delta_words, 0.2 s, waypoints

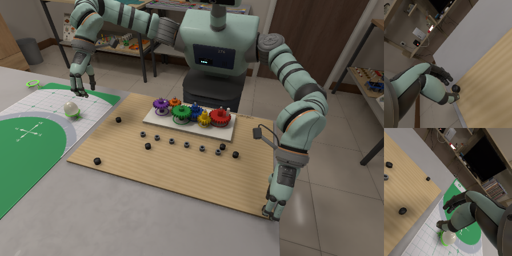R -319 356 556, 0 100 0, -29 0 -96, 28, tips 13 19 105, 20 60 105, 5 60 105. L 194 445 229, 0 100 0, 29 0 96, 29, tips 13 -19 105, 20 -60 105, 5 -60 105. Base. Camera 482, 2 67 74, 100 -3 0

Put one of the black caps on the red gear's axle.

R right 0 open 1t500500500i500500500 L left 1 down 9 away 1t500500500 B500500500
